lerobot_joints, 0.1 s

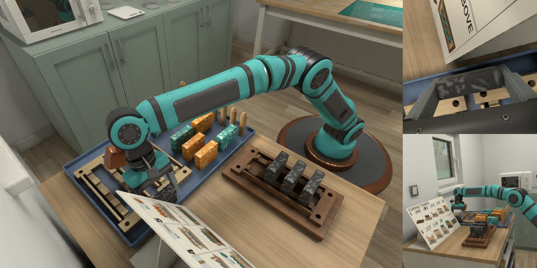R joints 16 40 53 21 93 73, 992 -190 863, -1 37 -93, 100 1 0, 86. Camera 1153 128 1436, -50 -51 -70, -71 71 -1
{"j1.pos": 16.3, "j2.pos": 40.1, "j3.pos": 53.2, "j4.pos": 20.7, "j5.pos": 93.0, "j6.pos": 72.7, "grip.pos": 78}

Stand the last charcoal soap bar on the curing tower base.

{"j1.pos": 17.1, "j2.pos": 40.0, "j3.pos": 49.0, "j4.pos": 20.7, "j5.pos": 97.2, "j6.pos": 73.5, "grip.pos": 69}
